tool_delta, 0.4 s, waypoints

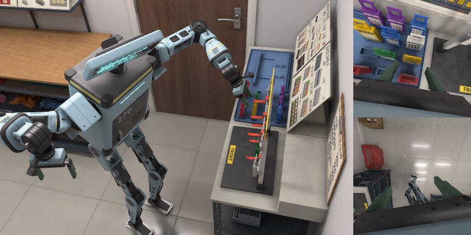R -528 1013 772, -1 100 -1, -100 -1 1, 110. L 257 1328 1434, 49 86 -15, -29 0 -96, 70. Base. Camera 1448, -7 70 71, 100 10 0

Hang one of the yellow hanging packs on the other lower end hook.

R500500500 L500500554501499499500 B500500500
